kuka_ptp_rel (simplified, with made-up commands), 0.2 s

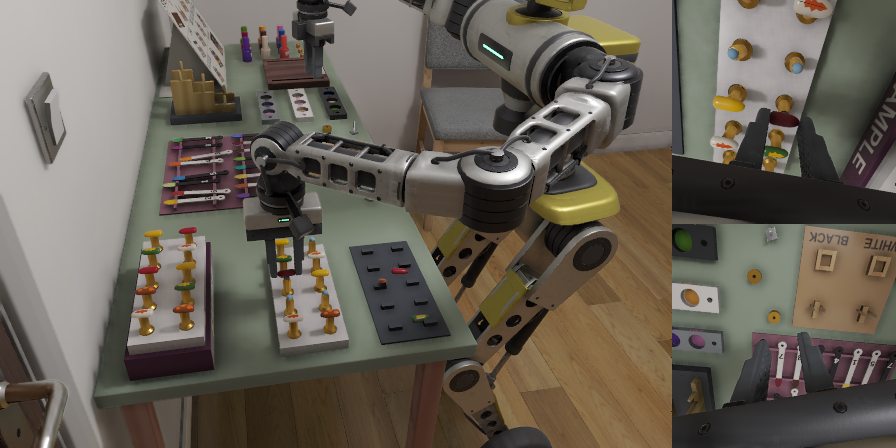R joints 105 79 -93 116 -82 100 -157, 360 -350 182, 0 0 -100, -26 97 0, 27. L joints 82 35 -86 78 84 -89 -52, 528 198 69, 0 0 -100, 100 -7 0, 28. Torso joints 365. Base. Camera 627 886 636, -21 -79 -57, -97 25 1

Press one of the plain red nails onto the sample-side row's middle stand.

L: PTP_REL {A1 -0.84, A2 0.10, A3 -0.18, A4 0.09, A5 -0.52, A6 0.79, A7 0.03}
L: GRIP(0.2)
